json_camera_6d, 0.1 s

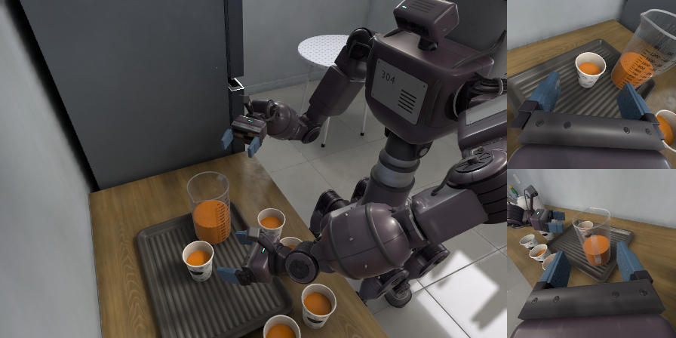R -46 -65 948, -43 71 -56, -90 -29 33, 76. L -45 199 752, -87 5 48, 36 -61 71, 94. Camera 777, 0 -76 -65
{"right": {"position": [-0.046, -0.065, 0.948], "rotation": [-0.070, -0.645, -0.761, -0.898, -0.292, 0.330], "gripper": 0.076}, "left": {"position": [-0.045, 0.199, 0.752], "rotation": [-0.328, -0.792, -0.514, 0.358, -0.608, 0.709], "gripper": 0.094}}

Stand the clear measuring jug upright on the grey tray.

{"right": {"position": [-0.042, -0.082, 0.944], "rotation": [-0.094, -0.600, -0.795, -0.899, -0.293, 0.327], "gripper": 0.091}, "left": {"position": [-0.045, 0.199, 0.752], "rotation": [-0.328, -0.793, -0.514, 0.358, -0.608, 0.709], "gripper": 0.094}}
